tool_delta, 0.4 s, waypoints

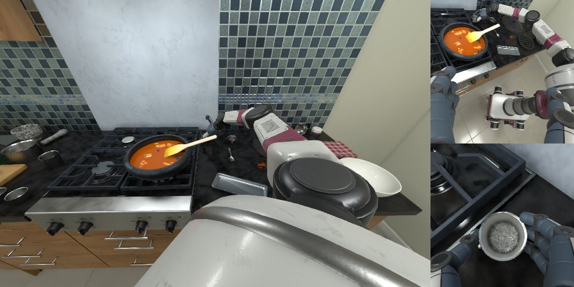R -60 517 826, -50 76 42, 64 -1 77, 55, tips 0 -36 145, 23 33 146, 0 37 147, -23 31 146. L -391 22 127, 59 65 48, 78 -32 -53, 126, tips 0 76 145, 23 -74 147, 0 -74 147, -23 -74 147. Camera 1459, 0 57 82, 100 0 0

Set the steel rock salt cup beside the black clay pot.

R535500458500500500485t500508499i500496499m500491499r500499500 L500500500
